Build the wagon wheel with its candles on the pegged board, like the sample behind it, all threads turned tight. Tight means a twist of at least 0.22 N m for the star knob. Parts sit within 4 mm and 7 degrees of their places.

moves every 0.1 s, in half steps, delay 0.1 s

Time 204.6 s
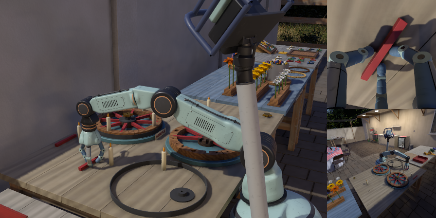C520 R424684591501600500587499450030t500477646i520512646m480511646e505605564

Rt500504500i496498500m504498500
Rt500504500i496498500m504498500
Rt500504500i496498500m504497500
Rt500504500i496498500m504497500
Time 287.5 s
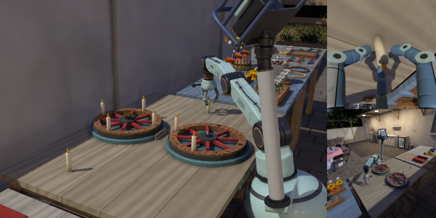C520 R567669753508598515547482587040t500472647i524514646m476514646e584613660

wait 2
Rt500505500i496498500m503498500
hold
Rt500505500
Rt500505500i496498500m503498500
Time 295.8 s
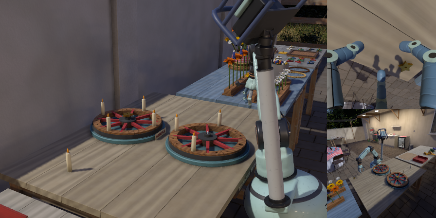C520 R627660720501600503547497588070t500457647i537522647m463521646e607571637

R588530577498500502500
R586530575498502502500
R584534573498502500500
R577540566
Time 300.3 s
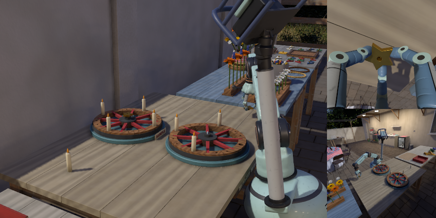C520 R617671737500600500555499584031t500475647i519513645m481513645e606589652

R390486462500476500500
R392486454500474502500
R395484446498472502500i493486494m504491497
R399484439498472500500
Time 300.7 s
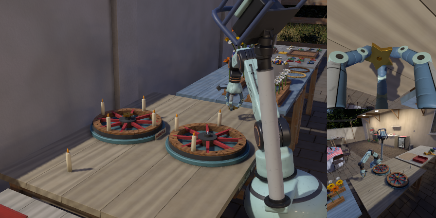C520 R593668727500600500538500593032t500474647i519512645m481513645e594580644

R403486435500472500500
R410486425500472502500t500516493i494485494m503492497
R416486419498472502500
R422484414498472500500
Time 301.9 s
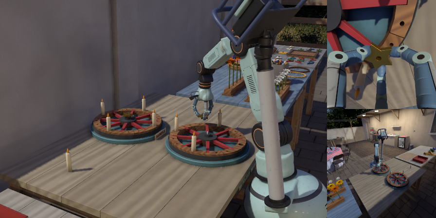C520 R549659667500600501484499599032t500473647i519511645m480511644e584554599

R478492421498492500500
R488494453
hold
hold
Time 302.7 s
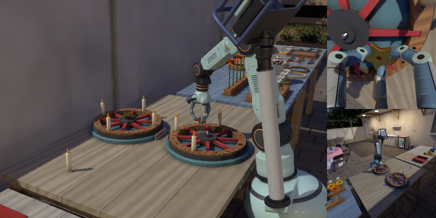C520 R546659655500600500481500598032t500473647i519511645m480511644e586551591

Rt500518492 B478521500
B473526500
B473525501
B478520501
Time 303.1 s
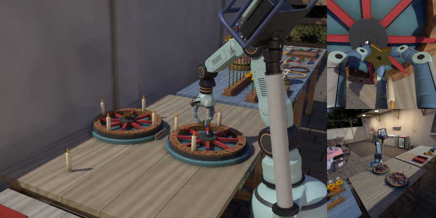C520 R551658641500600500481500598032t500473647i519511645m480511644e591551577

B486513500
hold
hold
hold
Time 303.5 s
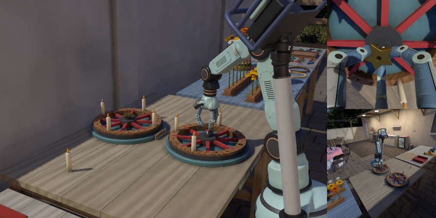C520 R553658636500600500481500598032t500473647i519511645m480511644e593551572

hold
hold
hold
hold
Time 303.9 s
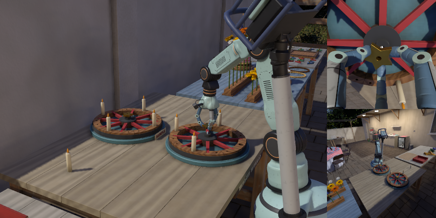C520 R553658637500600500481500598032t500473647i519511645m480511644e593551573

R500512506494500502500
R497522512488500501500
R497516512490500501500
hold
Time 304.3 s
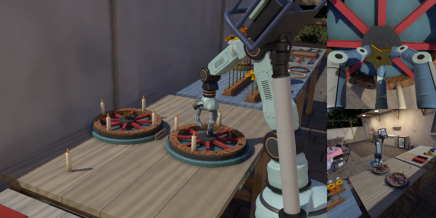C520 R552661638500600494481506598032t500473647i519511645m480511644e590553577

hold
hold
R500500500
R500502500
R500504498
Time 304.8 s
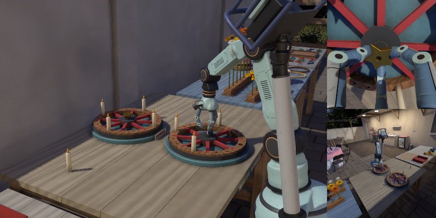C520 R553661638499600494481506598032t500473647i519511645m480511644e590553577

R500506500
R500506500
R500506500
R500506500
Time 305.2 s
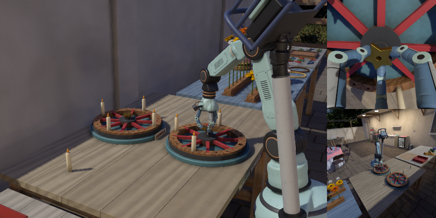C520 R553663638499600494481506598032t500473647i519511645m480511644e590553578

R500506500
R500508500
hold
R500498500
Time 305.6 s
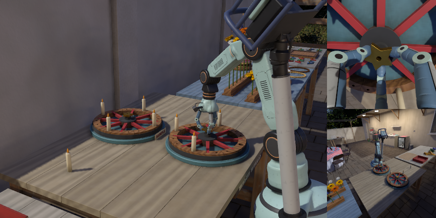C520 R553664638499600494481506598032t500474647i519512645m480511644e590554579

hold
hold
hold
hold
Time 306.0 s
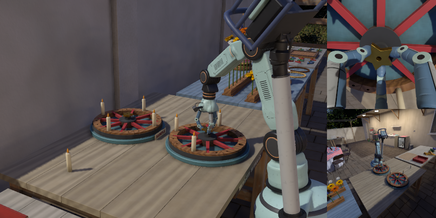C520 R553664638499600494481506598032t500474647i519512645m480511644e590554578

hold
R500500500500502500500
R500500500500512500500
R500500500500522500500
R502502500500530500500
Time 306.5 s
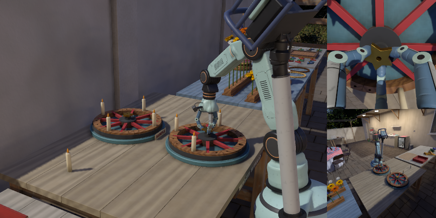C520 R553664638499600494489506599032t500474647i519512645m480511644e590553578

R502502500500536500500
R502500500500538500500
R500500500500538500500
R500500500500536500500
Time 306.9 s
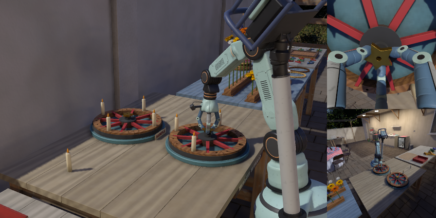C520 R553664638498600495517506598032t500474647i519512645m480511644e590553578

R502500500500534500500
R500500500500520500500
hold
hold
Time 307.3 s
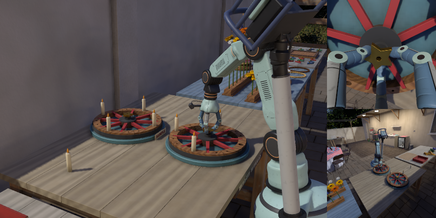C520 R553664638497600495532506595032t500474647i519512645m479511644e590553578

R496500496t500514495i496490497m501495500
R494502492t500505498i499497499m500498500
Rt500499500i501500500m499500500
R498502498t500496500i504500500m498500499
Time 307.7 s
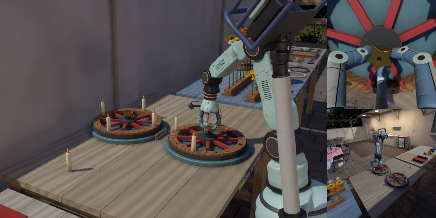C520 R553664638497600495532505595034t500474647i518515645m479513645e590553577

Rt500494500i506500500m496501500
R500500502t500483500i519507501m484507501
R502500506t500486500i521508500m481509501
R502500508i516507500m485508501
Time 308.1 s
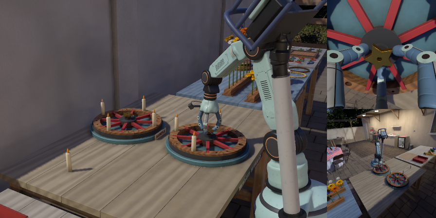C520 R553664638497600495532506595062t500460647i533519646m467519646e590553578

R495500512500498500500i505503500m495503500
R489500515500496500500i499500501m501500501
R483502525500492500500
R482502533502488502500
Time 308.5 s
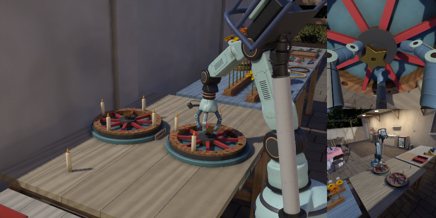C520 R551664642497600495529506596072t500456647i538522647m462522647e588555581

R490500544502484502500
R501500550502484500500t500502500
R515502549502484500500
R530500538502482500500t500504500
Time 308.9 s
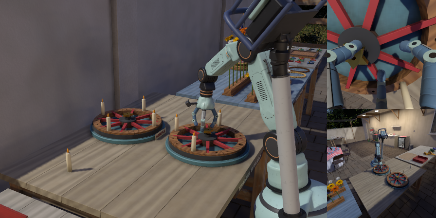C520 R550664652497600496517505598072t500455647i537522647m462522647e586558587

R539500516502482500500t500504500
R542500496502482500500t500503500
R535500478502480500500t500501500
R524500465500480500500t500499500
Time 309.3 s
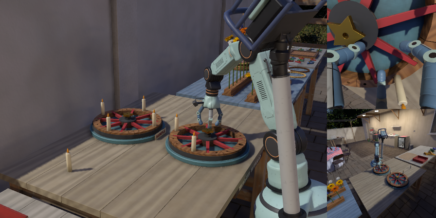C520 R558664652497600496504504600068t500461647i537522647m462522647e589556586

R506500456500482500500t500497500
R488502453500484500500t500496500
R468500460502482500500t500495500
R455498472502482500500t500495500
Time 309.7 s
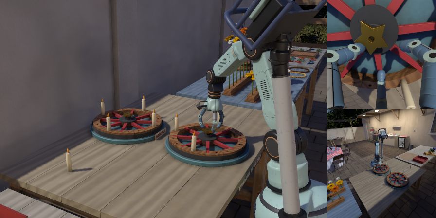C520 R557664643497600497490503599069t500459646i537522647m462522647e590554580

R449500487500484500500t500496500
R448500505500484500500
R455500526500482500500
R466500538500482502500t500502500
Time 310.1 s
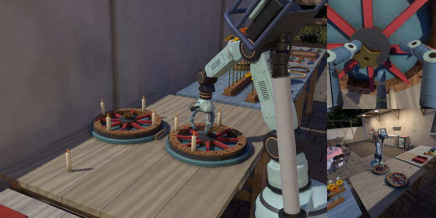C520 R546664644498600497477503597073t500453647i537522647m462522647e586556583

R486500543500484502500
R504500544502484502500t500505500
R520500535502482500500
R537500524502480500500t500504500
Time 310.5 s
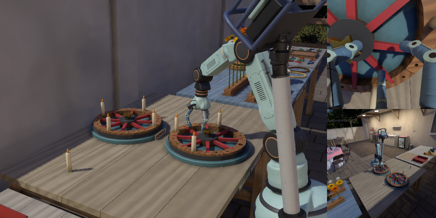C520 R545664651497600497466502594071t500456647i537522647m462522647e584558587

R542502504502482500500
R541500486502482500500
R530500468502482500500t500498500
R518500457500482500500t500497500
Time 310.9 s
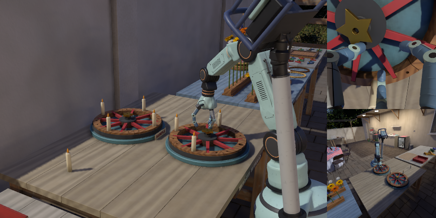C520 R553664650497600498452501588068t500461646i537522647m462522647e588556585

R499500450500482500500t500495500
R481500451500484500500t500495500
R464500460500484500500
R453500476500482500500
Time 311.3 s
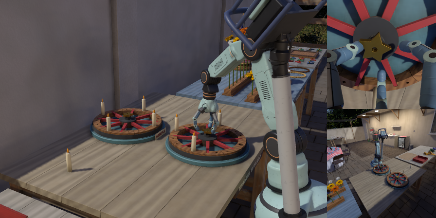C520 R551664640498600498441501581071t500455646i537522647m462522647e589554579

R448500493500482500500
R451500511500484500500
R462500528502484500500
R476500537502482500500t500503501
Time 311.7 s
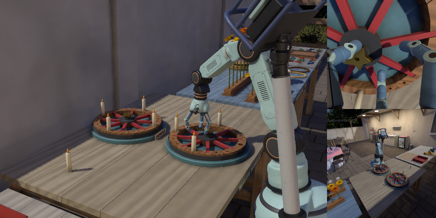C520 R541664642499600498431501572073t500453646i537522647m462522647e585556582

R494500542500482502500t500504501
R514500541500482502500t500504500
R530502530502482500500t500503500
R541500514502482500500
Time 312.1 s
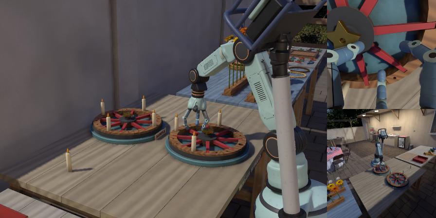C520 R542665650498600498422500563069t500460647i537522647m462522647e584558587

R542500494502482500500t500499500
R539500476502482500500t500497500
R528502459500482500500t500496500
R515500451500482500500t500495501
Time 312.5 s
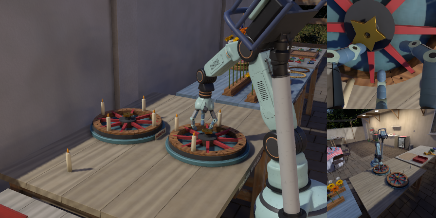C520 R550665646498600499414499551068t500460646i537522647m462522647e588555582

R495500448500482498500t500495501
R477500451500484498500t500496500
R462500464500484500500
R453500479500482500500
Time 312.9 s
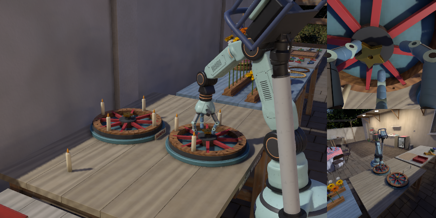C520 R546665636499600499408499540073t500453647i537522647m462522647e589553577

R452500499500482500500t500502500
R455500516500484500500t500504500
R468500530500482500500t500505500
R486502539500482500500t500506499
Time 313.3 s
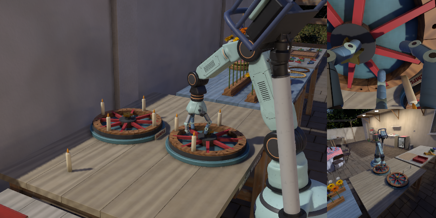C520 R537665637500600499404500527072t500455647i537522647m462522647e584556581

R506500542502482502500
R524500537502482502500
R537500522502482500500
R544502504502482500500
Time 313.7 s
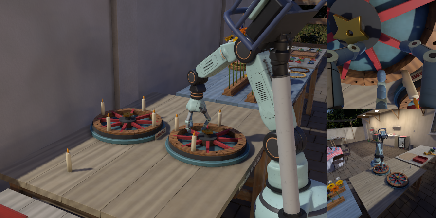C520 R541665645499600499401499514068t500461646i537522647m462522647e584557584

R545502484500482500500t500496501
R540500468500482500500
R524500455500482498500t500495501
R511500448502484498500t500496501
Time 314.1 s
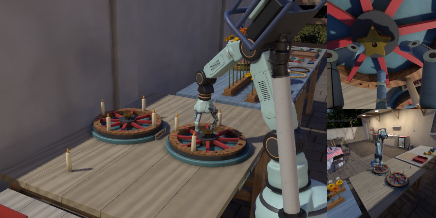C520 R549665639499600500400499500070t500457647i537522647m462522647e589554578

R494502454500486500500
R486500463500488500500
R483500475500492500500t500502500
R487500485500494500500
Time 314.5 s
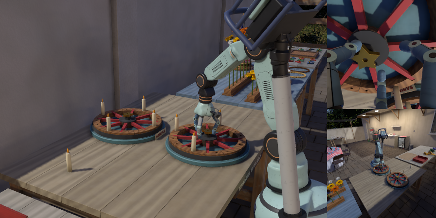C520 R547665631499600500400499491073t500454647i537522647m462522647e591552574

R492500494t500503500
Rt500504499
Rt500504499
Rt500504499
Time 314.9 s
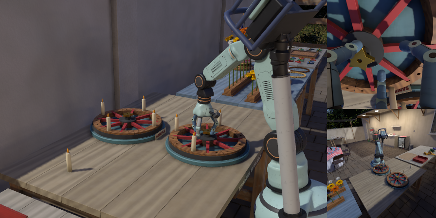C520 R546665630499600500401499490072t500455647i537522647m462522647e590552573

Rt500504499
R500500502t500501500i495497500m505497500
R504500506
R509498511
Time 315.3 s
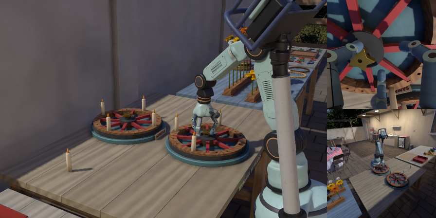C520 R546665630499600500400499490067t500456647i535520647m465520647e590552574

R513500513t500500499i495497500m505497500
R513500515t500499500i495497500m505497500
R513500513i495497500m505497500
R513500513i495497499m505497499
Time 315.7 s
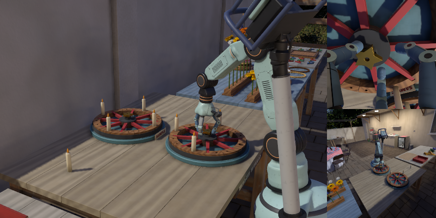C520 R549665633499600500401499490059t500455647i529517647m471517647e591552574

R513500513i495497500m505497500
R511500515i495497500m505497500
R511500515i496498500m504497500
R511500513500504498500i495497500m504495500
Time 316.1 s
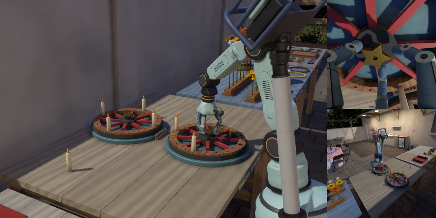C520 R552665636499600500401499490052t500455647i524514647m476516647e591552575

R508500506500518498500i495497500m505495500
R504500502500534500500m501497499
R502500502500552500500i495497500
R502502502500564500500t500505500i495497498m507494497
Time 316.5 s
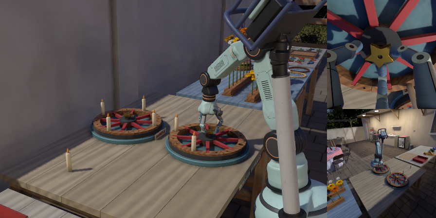C520 R552665637500600500401500514049t500455647i520512647m477516647e591553576

R502502502500566500500t500510498i489493494m513490494
R502500500498568500500t500515497i484490491m519487491
R504500500498568500500t500511497
R506500498500566500500m513489493
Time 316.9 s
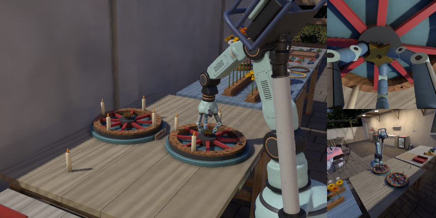C520 R552665638500600500419500559030t500468644i515510645m486513644e590553577

R508498498500568500500
R506498496498568500500t500501500m508490495
R506498496498568500500
R506498494500568500500
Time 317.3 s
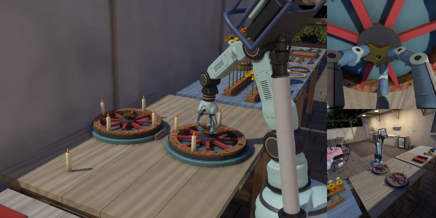C520 R553665639500600500457500590029t500468644i515510645m487512644e590553577

R506498494500568500500
R504498494498568500500
R504500494498568500500
R504498492500568500500
